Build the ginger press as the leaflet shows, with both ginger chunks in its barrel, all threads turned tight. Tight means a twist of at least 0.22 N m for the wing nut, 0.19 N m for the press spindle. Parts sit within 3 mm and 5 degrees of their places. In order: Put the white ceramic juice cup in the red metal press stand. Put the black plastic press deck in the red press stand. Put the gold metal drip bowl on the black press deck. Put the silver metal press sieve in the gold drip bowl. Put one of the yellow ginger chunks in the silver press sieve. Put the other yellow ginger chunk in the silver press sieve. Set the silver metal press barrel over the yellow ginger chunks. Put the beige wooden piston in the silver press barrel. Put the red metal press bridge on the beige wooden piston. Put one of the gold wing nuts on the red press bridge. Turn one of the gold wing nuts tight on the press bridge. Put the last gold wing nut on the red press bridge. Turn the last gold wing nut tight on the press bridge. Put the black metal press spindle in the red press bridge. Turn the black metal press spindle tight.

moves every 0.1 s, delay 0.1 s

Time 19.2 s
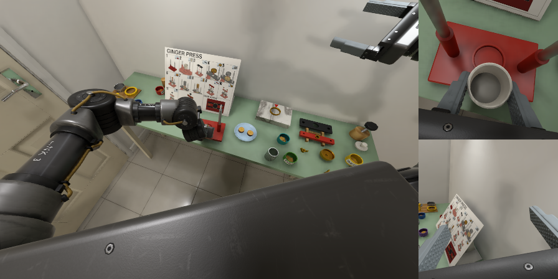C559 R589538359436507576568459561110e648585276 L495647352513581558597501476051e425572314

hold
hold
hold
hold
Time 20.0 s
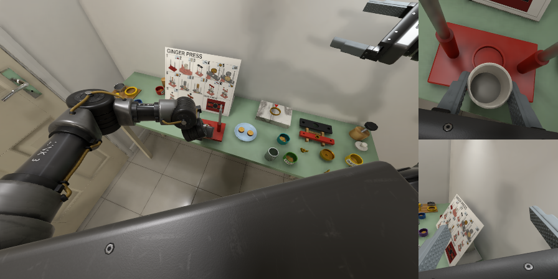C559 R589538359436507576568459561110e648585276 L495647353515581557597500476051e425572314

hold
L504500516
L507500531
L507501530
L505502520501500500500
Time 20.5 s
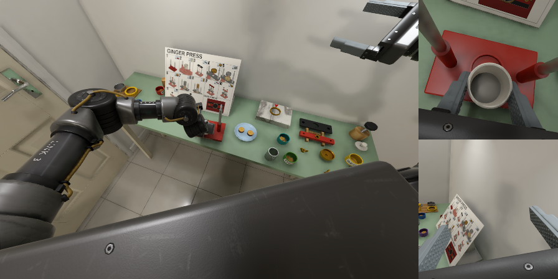C559 R589538359436507576568459561110e648585276 L497647359514581557597500476051e427572314

L503504511
L501506506
L500509502
L500510500
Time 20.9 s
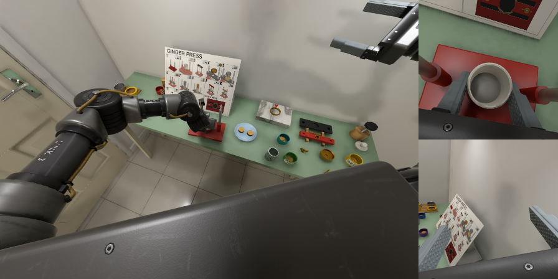C559 R589538359436507576568459561110e648585276 L498649365514580558597500476051e429573314

L500509500
L500506500
L500503499
hold
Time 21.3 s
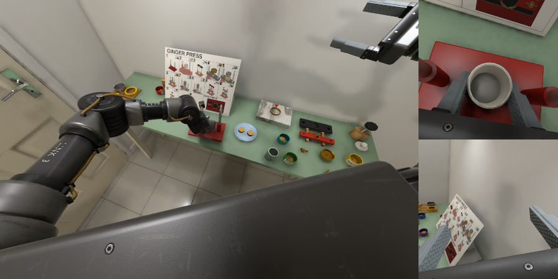C559 R589538359436507576568459561110e648585276 L498653366514580558597500476051e429575314

hold
L500501500
L500501500500500500514
hold
hold
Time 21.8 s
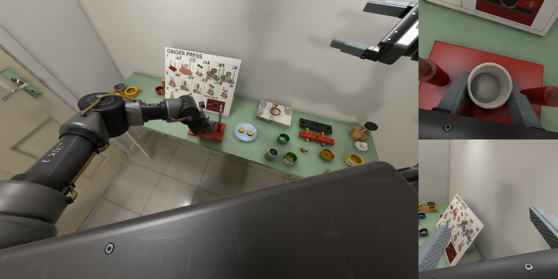C559 R589538359436507576568459561110e648585276 L498653366514580558597500476053e429575314

hold
L500499499
L498493495
L497487490
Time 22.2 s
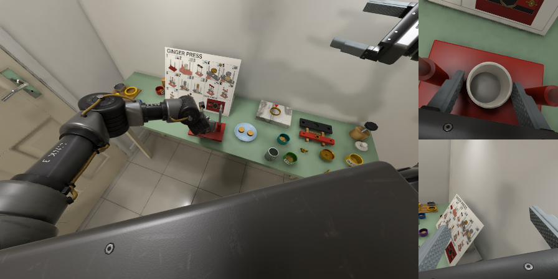C559 R589538359436507576568459561110e648585276 L498653365514580558597500476065e429575314

L495482483
L494480477
L493478473e492486503
L493480473
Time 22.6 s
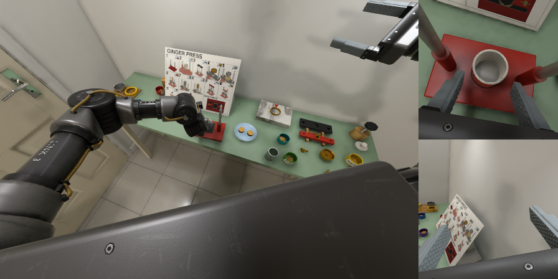C559 R589538359436507576568459561110e648585276 L496645357515580558597500476065e426572314

L494487483
L498495494
hold
L500501500
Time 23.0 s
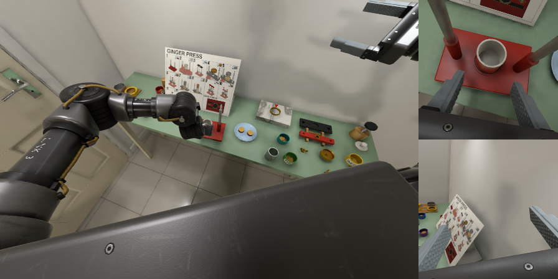C559 R589538359436507576568459561110e648585276 L495640351515580558597500476065e424568315

hold
hold
hold
L499500499
hold
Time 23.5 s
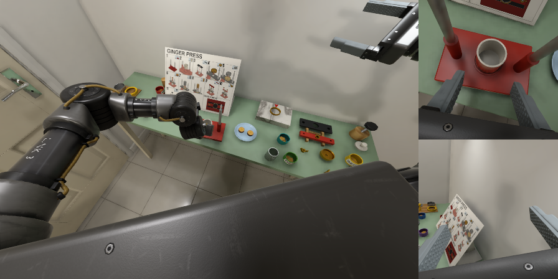C559 R589538359436507576568459561110e648585276 L494640351514580558597500476065e425568315

hold
hold
L478502499499500500500
L456504497498501501500
L446505497498502500500
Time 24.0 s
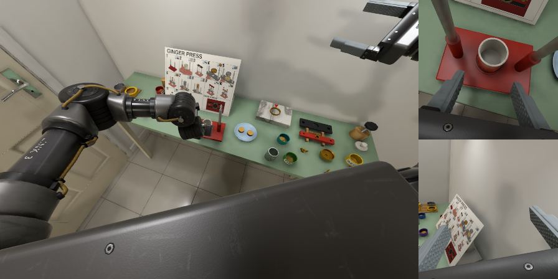C559 R589538359436507576568459561110e648585276 L491641351514581558597500476065e420568314

L445505497498502500500
L446505496
L448504496498501501500
L448504497498501501500
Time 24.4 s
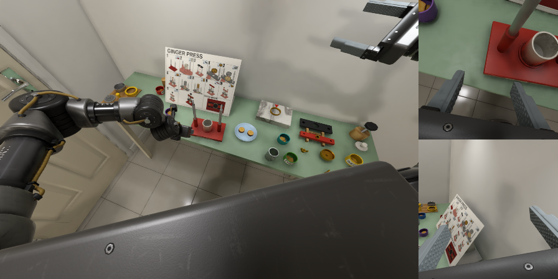C559 R589538359436507576568459561110e649585276 L468643349515582555596500474065e398569307

L447504498498501500500
L446505497498501500500e454495468
L447505496498502500500
L448504497
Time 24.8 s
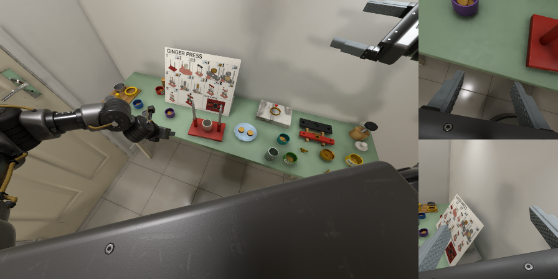C559 R589538359435507576568459561110e648585276 L445645348515584552596500472065e377568294

L451504497499501500500
L470502498
L489501499
hold
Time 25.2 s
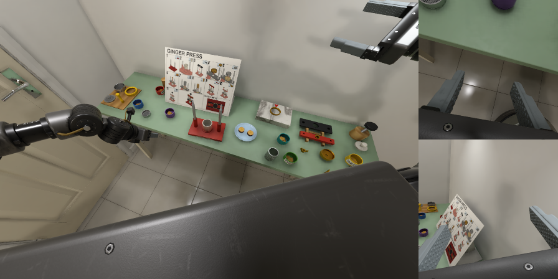C559 R589538359436507576568459561110e648585276 L426646346516585551596500470065e364567281

L501500501
hold
hold
R497500501
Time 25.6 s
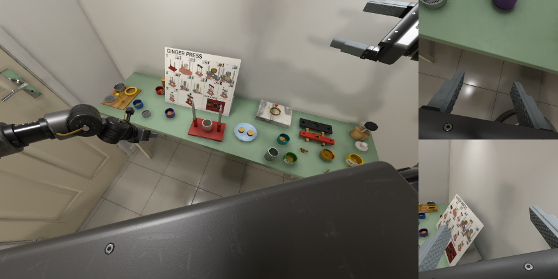C559 R589538359436507576568459561110e648585276 L426646346516585551596500470065e363567281

R496502503499499501500
R495503505498499501500
R493504506497499501500e499498507
R490505507497498501500e498498509
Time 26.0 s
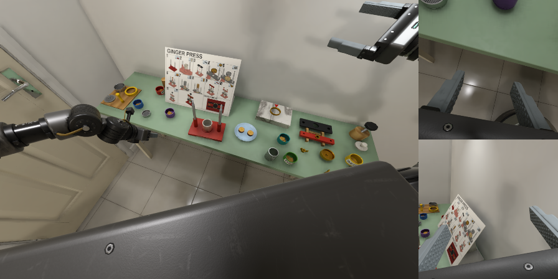C559 R588539360435508575568461562110e648584277 L426646346516585551596500470065e364567281

R488506509496498502500e498498509
R487508510495498502500e498496509
R487509511495498501500e498496510
R485511512494498501500e498495511
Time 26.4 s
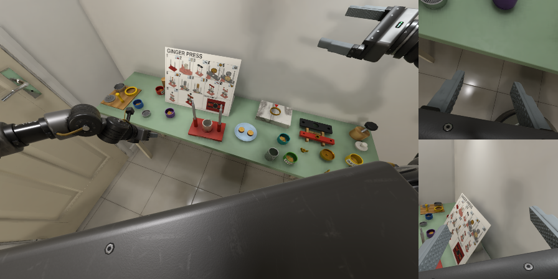C559 R583542364432511573567466567110e647583281 L426646346516585551596500471065e364567281

R483513512493498502500e498495511
R482514513493498502500e498494511
R482515514493498501500e498493512
R483517514492498501500e497492513
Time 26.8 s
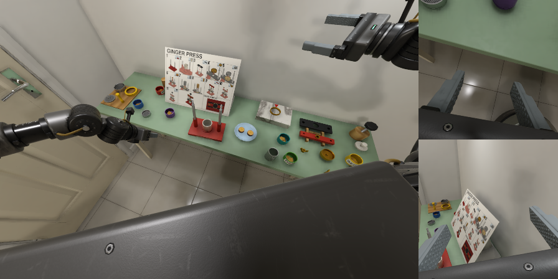C559 R576547369430516570565475572110e647580285 L426646346516585551596500471065e364567281

R482519513491499501500
R483522513491500500500
R484524513491500499500e498490511
R485526514490501499500e499487510
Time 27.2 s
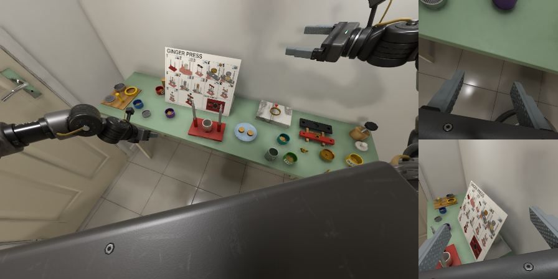C559 R568555375429524566564484575110e645577291 L426646346516585551596500471065e364567281

R488528513489502499500e500487508
R490530512489502499500e499488509
R494531511490503498500e498489509
R497533511490504497500e499488507
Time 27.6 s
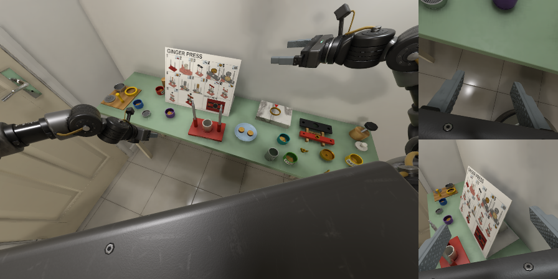C559 R562567381430536562565495576110e645572295 L426646346516585551596500471065e364567281

R500535510489505497500e500486506
R504536509489506497500e500488505
R508537508490507496500e501488503
R512537507491507496500e502487501
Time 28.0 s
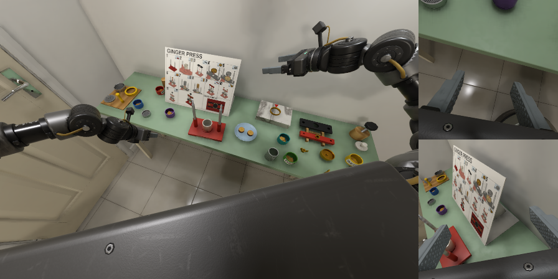C559 R563584386438550560571505570110e644566299 L426646346516585551596500471065e364567281

R516537505491508496500e502489500
R520538503491509495500e501489501
R523537502491509495500e501489501
R526536501492509495500e502489499
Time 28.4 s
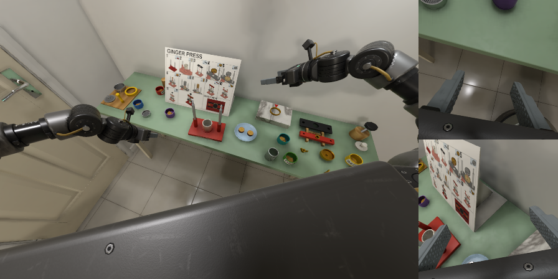C559 R570601388449562560580509560110e645561299 L426647346516585551596500471065e364567281

R528535500492510495500e502489499
R530533497493510495500e502491498
R531531496493510495500e503492497
R532530494493510496500e503494496
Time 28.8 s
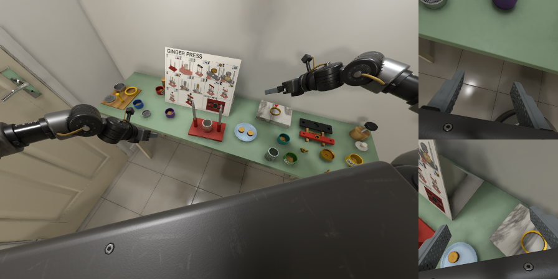C559 R580614388460570559587509548110e646558298 L426647346516585551596500471065e364567281

R532528494494509496500e503494496
R533527493495509495500e503494496
R531523492496509496500e503496495
R530522491496509496500e503498495
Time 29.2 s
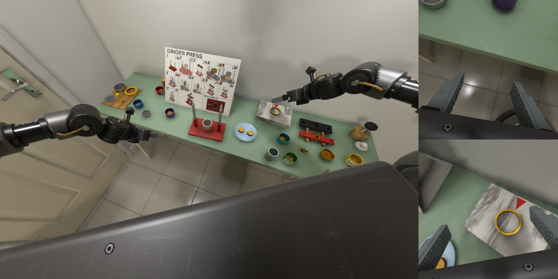C559 R596627385475578557594507533110e647555296 L426646346516585551596500471065e364567281

R528519491496508496500e502497497
R526517491496507497500e502496497
R524515491497506497500e503496496
R521513491498506497500e502497497
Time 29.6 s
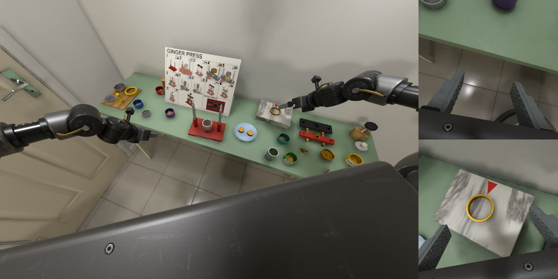C559 R607635382484582555597504523110e648554295 L426646346516585551596500470065e364567281

R518511492498505498500e502498497
R515509493498504498500
R512507495498503498500
R508505496499502499500
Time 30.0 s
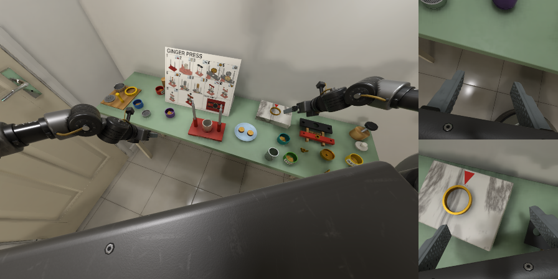C559 R615639379491584553599501516110e649553293 L426646346516585551596500470065e364567281

R505503497
hold
hold
hold
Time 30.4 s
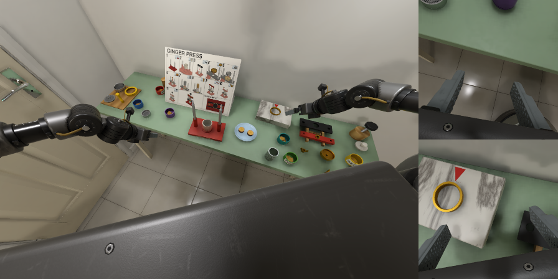C559 R617641378492585553599500514110e649553292 L426646346516585551596500470065e364567281

hold
R507501499497493498468
R513501497495485497500
R516501496495482498500
R517501496495482498500
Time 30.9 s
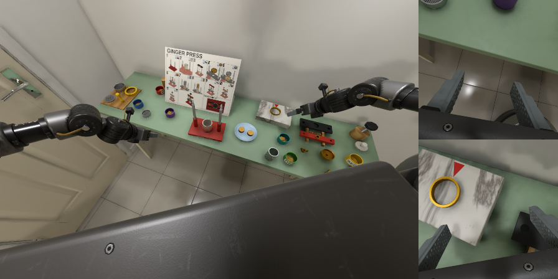C559 R620641377489587549597499524103e649553292 L426646346516585551596500470065e364567281

R517501496494482498500
R516501496494482498500
R516501496494482497500e494495512
R516501496495482497500e493494514
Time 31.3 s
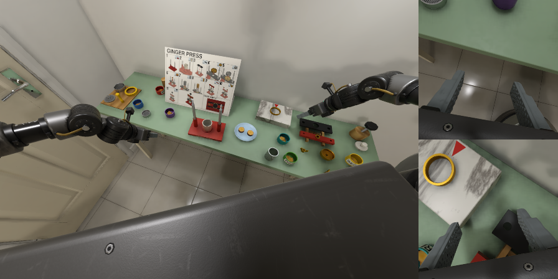C559 R628642375479591535585499553078e648552295 L426646346516585551596500471065e364567281

R517501497496482496500
R518502496496482495500
R518501496496482495500
R518500497496482495500
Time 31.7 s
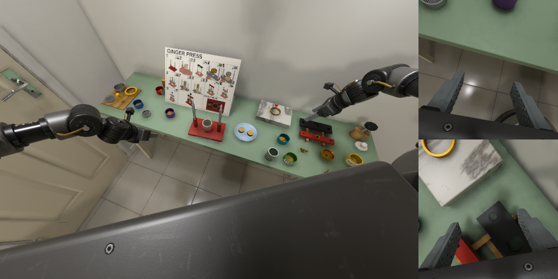C559 R636643374476594523568499574078e644550301 L426646346516585551596500471065e364567281

R518501497496482495500
R518501496496482495500
R518501496497482495500
R517501496497484495500
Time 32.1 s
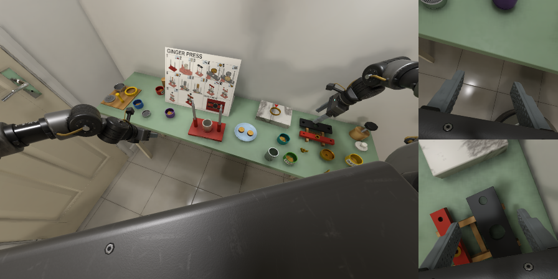C559 R644643372478597512545499589078e638549310 L426647346516585551596500471065e364567281

R511501498498490496500
R503500499499496498500
R500500499
hold
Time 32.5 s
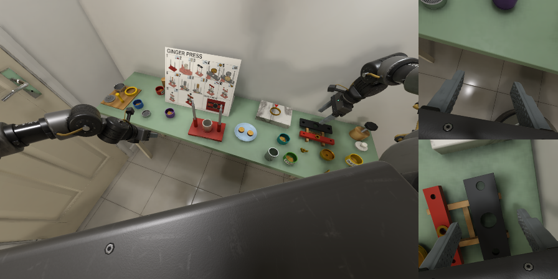C559 R647643371481598507533500594078e636549313 L426647346516585551596500471065e364567281

R500503500
R498516499
R497529498
R497534498
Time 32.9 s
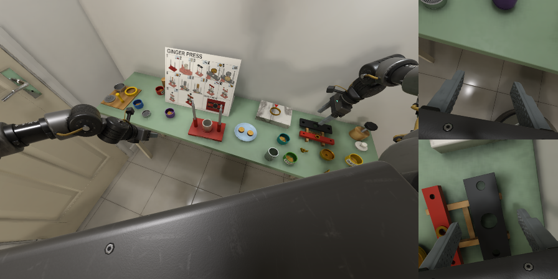C559 R647646371481598507533500594078e635551313 L426646346516585551596500470065e364567281

R498530499 L500500500
R499520499
R500510500
R500504500
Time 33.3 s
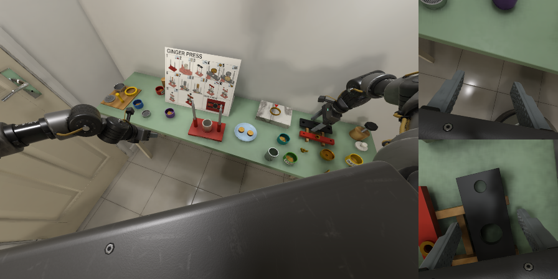C559 R646659371481598507533500594078e633558315 L426646346516585551596500470065e364567281

R500501500
R500500500500500501500
hold
hold
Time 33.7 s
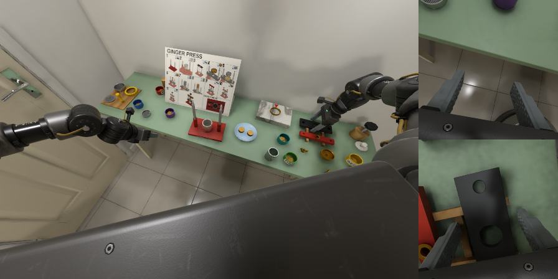C559 R646660371481598507533500594078e633559315 L426647346516585551596500470065e364567281

R500499500500500500466
hold
hold
hold
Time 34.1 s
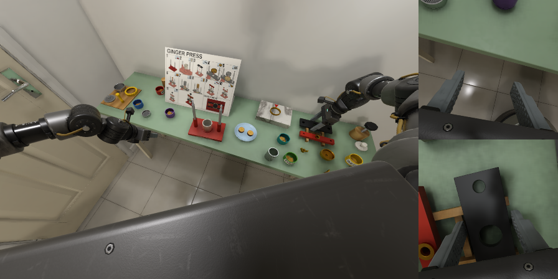C559 R646659371480598507533500594056e633559315 L426647346516585551596500471065e364567281

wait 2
R500498500
R499484500
R496469500
R483463501
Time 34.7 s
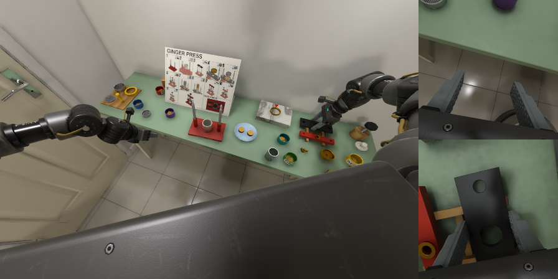C559 R646657371480598507533500594055e634557314 L426647346516585551596500471065e363567281

R469467503
R457474506
R449479507499499500500
R447482507500498500500
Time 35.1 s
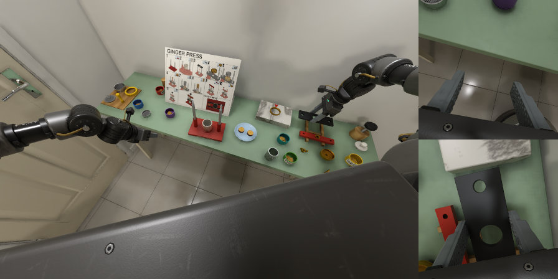C559 R634643372480598507533500594055e637548311 L426646347516585551596500470065e364567281

R447483507
R446483507
R445482508500499500500
R445482507
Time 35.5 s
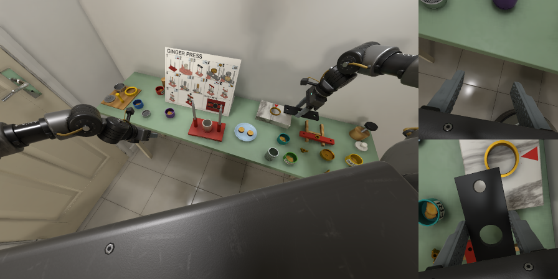C559 R611636375481598507532499595055e635544314 L426646346516585551596500470065e364567281

R446482507499499501500
R447483507499498501500
R446483507
R446482507500499500500
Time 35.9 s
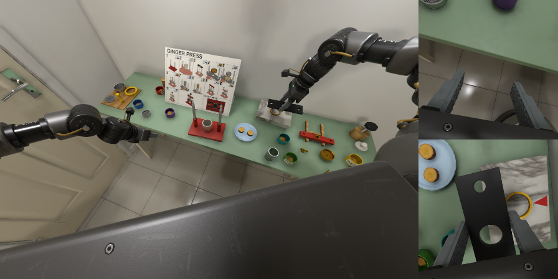C559 R588629378480598506530500595055e627541321 L426647346516585551596500471065e364567281

R447482507500499500500
R447482507
R447482507500499500500
R447483507500498500500
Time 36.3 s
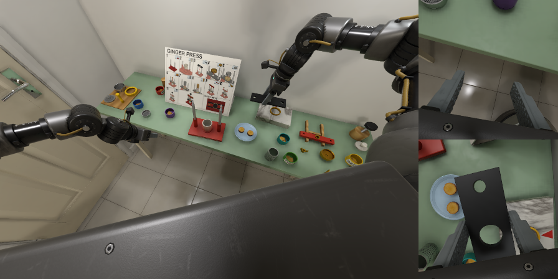C559 R565621381480598506529500596055e615537330 L426647346516585551596500471065e364567281

R447483507
R446482507e459487516
R446482507500499500500
R446482507
